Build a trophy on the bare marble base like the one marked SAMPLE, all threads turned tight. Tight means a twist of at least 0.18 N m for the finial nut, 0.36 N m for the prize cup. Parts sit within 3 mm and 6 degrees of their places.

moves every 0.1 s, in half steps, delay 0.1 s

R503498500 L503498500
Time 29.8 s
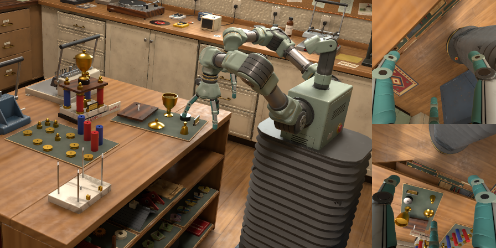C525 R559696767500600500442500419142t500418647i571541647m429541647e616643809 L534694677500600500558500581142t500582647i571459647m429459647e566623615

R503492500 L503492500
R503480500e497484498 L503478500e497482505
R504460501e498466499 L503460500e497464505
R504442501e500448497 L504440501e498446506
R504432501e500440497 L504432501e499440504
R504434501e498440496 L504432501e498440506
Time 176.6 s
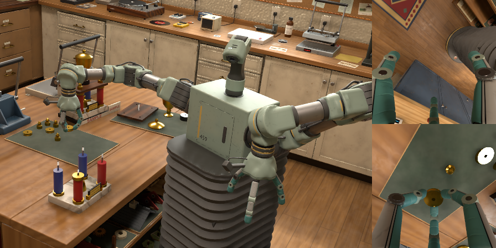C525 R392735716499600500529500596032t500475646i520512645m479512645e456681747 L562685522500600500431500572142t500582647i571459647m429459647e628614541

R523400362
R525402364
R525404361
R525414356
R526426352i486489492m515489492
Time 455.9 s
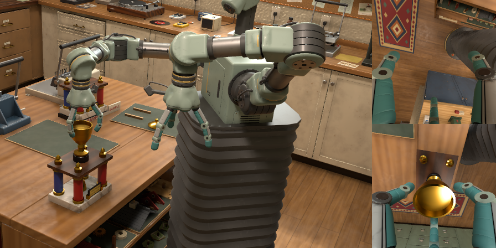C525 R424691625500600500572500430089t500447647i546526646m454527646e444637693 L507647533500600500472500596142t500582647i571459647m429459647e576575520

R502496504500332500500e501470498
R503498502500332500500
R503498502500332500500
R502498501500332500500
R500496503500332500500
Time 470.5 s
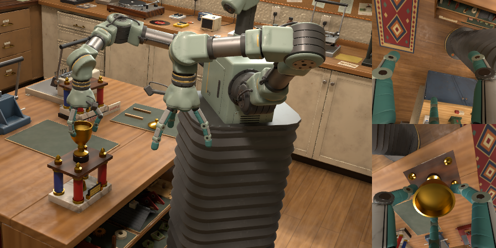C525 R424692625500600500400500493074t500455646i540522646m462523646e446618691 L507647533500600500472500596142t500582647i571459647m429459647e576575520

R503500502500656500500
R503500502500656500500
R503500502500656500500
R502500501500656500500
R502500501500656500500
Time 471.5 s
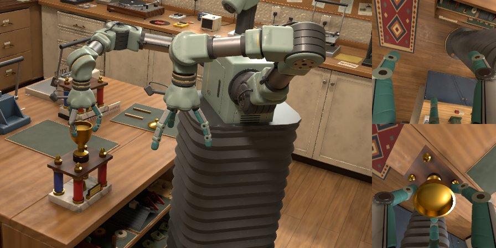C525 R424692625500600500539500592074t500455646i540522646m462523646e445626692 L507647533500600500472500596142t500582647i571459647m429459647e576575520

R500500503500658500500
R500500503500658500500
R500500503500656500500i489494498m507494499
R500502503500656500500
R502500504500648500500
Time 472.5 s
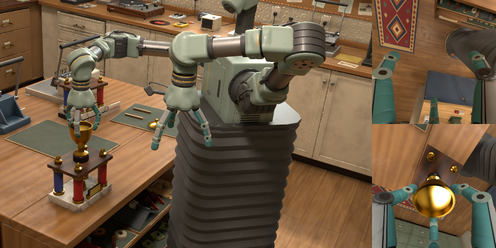C525 R424692625500600500585500447074t500454646i539522646m461522646e444634693 L507647533500600500472500596142t500582647i571459647m429459647e576575520

hold
Rt500510499i488492498m511494498
Rt500514498i482489496m516491497
R502504504t500515497i481488495m517491496
R502508504500504500500m517490496
R502508504500530500500
R502508504500560500500
R502506504500584500500
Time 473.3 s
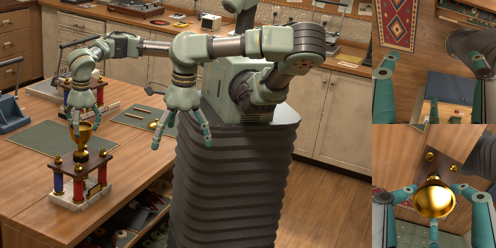C525 R424692625500600500582500443073t500455646i539522646m462522646e444635693 L507647533500600500472500596142t500582647i571459647m429459647e576575520

R502506504500592500500
R500500503500570500500
R502500504500542500500
hold
hold
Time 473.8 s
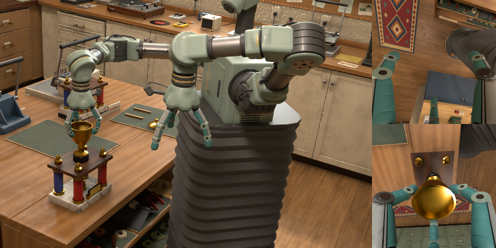C525 R424693625500600500546500411070t500456646i538521646m463521646e444638693 L507647533500600500472500596142t500582647i571459647m429459647e576575520

hold
hold
R502500504500544500500e500516493
R502500504500582500500
R502500504500582500500
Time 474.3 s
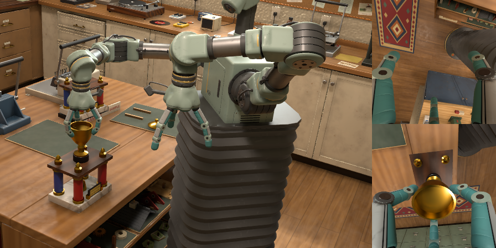C525 R424693625500600500541500409070t500456646i538521646m463521646e444638693 L507647533500600500472500596142t500582647i571459647m429459647e576575520

R502498504500554500500
R502498504t500513498i482492496m513488497
hold
hold
hold
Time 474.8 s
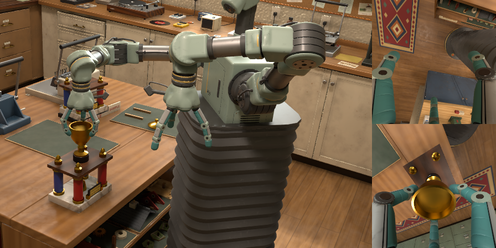C525 R424693625500600500506500400070t500456646i538521646m463522646e444641693 L507647533500600500472500596142t500582647i571459647m429459647e576575520

R502498504500546500500
R502498504500582500500
R502498504500584500500
hold
R502498504500526500500
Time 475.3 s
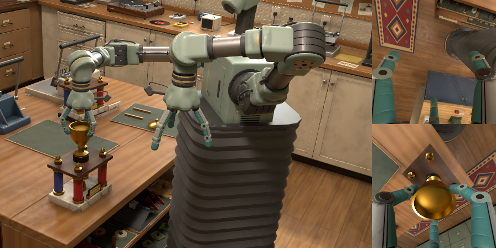C525 R424693625500600499477499403070t500456646i538521646m463522646e445643693 L507647533500600500472500596142t500582647i571459647m429459647e576575520

Rm514487496
hold
hold
R502498504501540498500
R502498504501572498500
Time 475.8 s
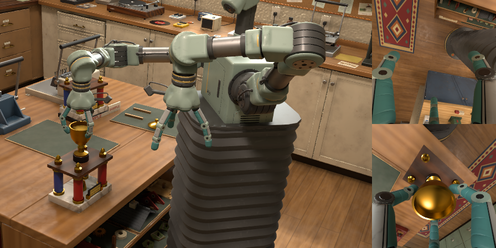C525 R424693625500600499467499406070t500456646i538520646m463522646e445644693 L507647533500600500472500596142t500582647i571459647m429459647e576575520

R502498504501574498500
R502498504500550500500
Ri481492496m512486496
Rt501513498i481495496m512484496
hold
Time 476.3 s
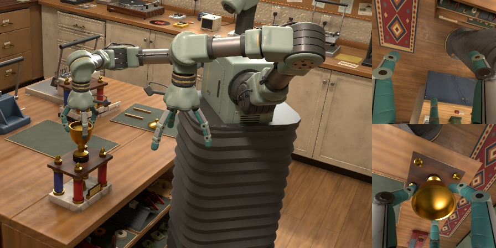C525 R424694625500600500438500422070t500456646i539518646m464524646e445646692 L507647533500600500472500596142t500582647i571459647m429459647e576575520

Rt501513498i480497496m511483496
Rt501510498i486496497m510490497
R502490504t500503500i495499500m503495500
R502484504t500499500i501500500m499500500
Rt500498500i502501500m498500500
R500486503t500497500i502501500m498501500
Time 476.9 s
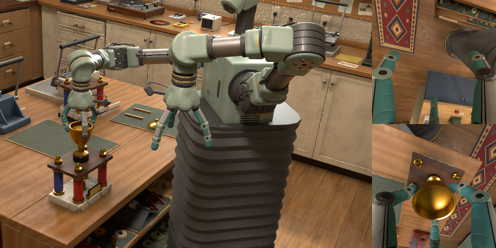C525 R424693625500600500436500423073t500455646i541519646m463525646e445646692 L507647533500600500472500596142t500582647i571459647m429459647e576575520

Rt500496500i502501500m497501500
Rt500491500i506506500m492503500
Rt500493500i506508500m492502500
Rt500496500i504506500
R500498503500492500500i501502500m498500500
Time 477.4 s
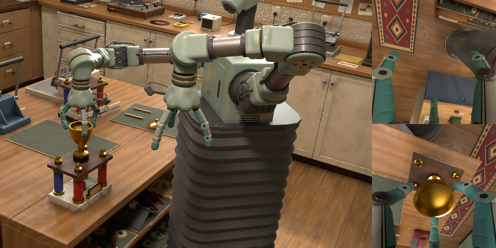C525 R424692625500600500436500423091t500446646i547526646m455528646e445645692 L507647533500600500472500596142t500582647i571459647m429459647e576575520

R502498501500452500500i499500500
R503498502500406500500
R503498502500366500500e498478499
R502498504500348500500t500504500i496498500m504497500
R502498504500340500500t500512500i489494500m510493500
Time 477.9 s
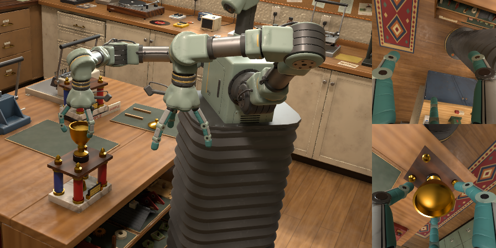C525 R424692625500600500478500402092t500446646i547527646m454527646e445643692 L507647533500600500472500596142t500582647i571459647m429459647e576575520

R500498503500346500500t500512500i489494500m510493500
R503500502500386500500t500501500i498499500m502499500
R502498501500432500500t500502499i496497499m505498499
R503498502t500506499i491494499m511496499
Rt500509499i490493498m512495498
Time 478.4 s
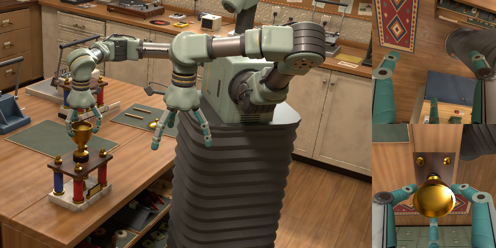C525 R424692625500600500555500416076t500453646i539523646m460522646e444637693 L507647533500600500472500596142t500582647i571459647m429459647e576575520

hold
Ri492492499
Rt500510499i489491498m513495498
Rt500515497i484487496m518492496
Rm519491495
R502502504t500515497i483486495
R502506504497504500500
R502508504497530500500
R502506504500560500500
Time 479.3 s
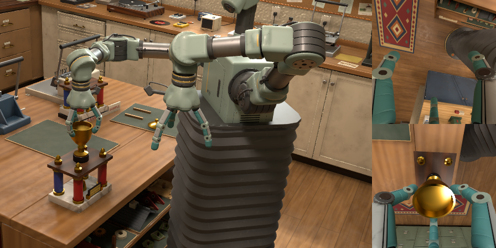C525 R424692625500600500556500417073t500455646i538523646m462521646e444637693 L507647533500600500472500596142t500582647i571459647m429459647e576575520

R502506504500584500500
R500500503500592500500i483491496m516488496
R502498504500572500500i481497497m512484497
Ri480501497m510480497
R502496504500522500500i479502497m508478497
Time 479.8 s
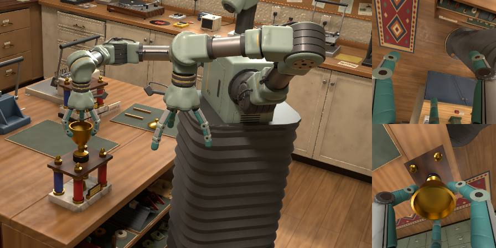C525 R424694625500600500512500401070t500456646i540513645m468528645e444641693 L507647533500600500472500596142t500582647i571459647m429459647e576575520

Ri479503497m508476496
Ri478503496m512480495
Ri478503496m515484495
Rt500509498i484498497m512489497
R502488501t500503500i494500500m504496500
R502482501t500499500i501500500m499500500
R502482501t500498500i501501500m498501500
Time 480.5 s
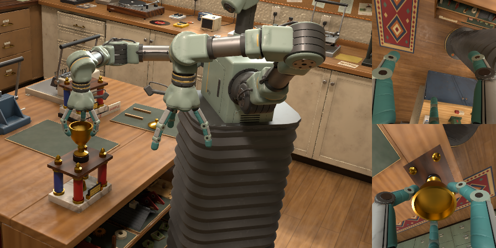C525 R424694625500600500507500400070t500457646i540515646m462522646e445642693 L507647533500600500472500596142t500582647i571459647m429459647e576575520

Rt500497500i502502500m497501500
Rt500497500i502502500m497502500
Rt500492500i506508500m492505500
Rt500491500i505509500m494504500
Rt500495500i502507500
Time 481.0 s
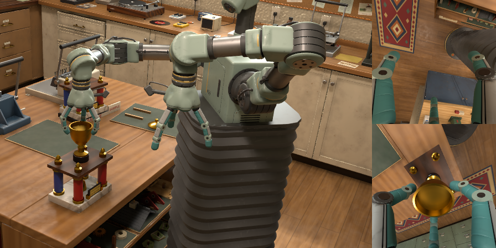C525 R424692625500600500505500400083t500450646i545519646m457525647e444640693 L507647533500600500472500596142t500582647i571459647m429459647e576575520

Ri500504500
Rt500501500i499502500
hold
R504498505
hold
hold
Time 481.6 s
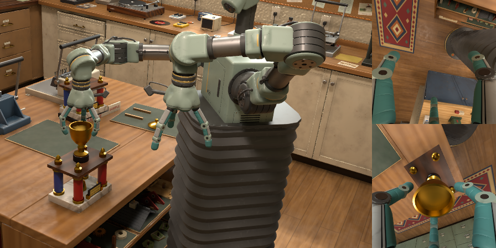C525 R424692625500600500505500400092t500446646i547527646m453527647e444640693 L507647533500600500472500596142t500582647i571459647m429459647e576575520

hold
hold
R504472508
R507444515t500504500i496498500m503498500
R512420535t500512500i489494500m510494500
R523414558t500512500i489494500m510494500
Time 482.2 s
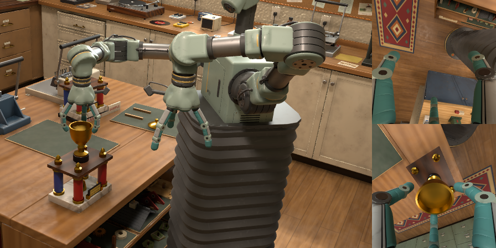C525 R425687626500600500505500400088t500448647i545526646m455526647e444639693 L507647533500600500472500596142t500582647i571459647m429459647e576575520

R536430594t500512500i490494500m510494500
R547450624t500512500i490494500m511494500
R555476648t500512500i490494500m511494500
R559492659t500512500i490494500m511494500
R561504663t500510500i490494500m510494500
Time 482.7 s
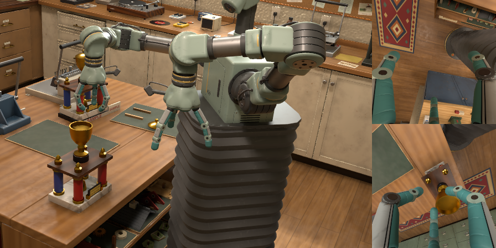C525 R432677646500600499505499400049t500468647i529516646m471517647e446632711 L507647533500600500472500596142t500582647i571459647m429459647e576575520

R561510663t500504499i495497499m505497498
R561512663t500503500i498499500m503498500
R561512663t500503499i497498499m504498499
R563512661t500508497i490494496m510494496
R563516661t500501499i498499499m502499499
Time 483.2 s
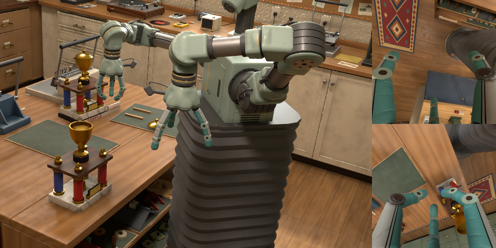C525 R443679677500600499505499400030t500477646i521512646m480512646e458634741 L507647533500600500472500596142t500582647i571459647m429459647e576575519

R562526659t500505498i493496497m507496497
R562538656t500498501i501501501m499501501
R558554651t500504499i494497498m505497498
R557568645t500496502i505503503m495503503
R555580641
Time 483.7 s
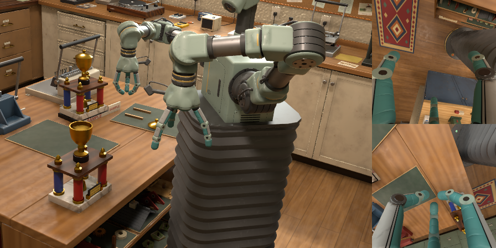C525 R455686707500600499505499400018t500481644i514508644m486508644e484636768 L507647533500600500472500596142t500582647i571459647m429459647e575575519

R554584638t500496502
R554586638
R554586638e635478541
R554588638e626476530
R555588637
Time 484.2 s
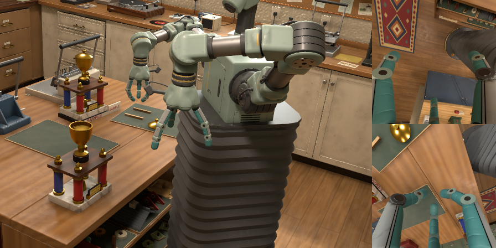C525 R465703734500600499505499400029t500477646i520511646m481511647e513633781 L507647533500600500472500596142t500582647i571459647m429459647e575575519

R554588638
R554588638
R554588638
R553588637
R552586634e533502501
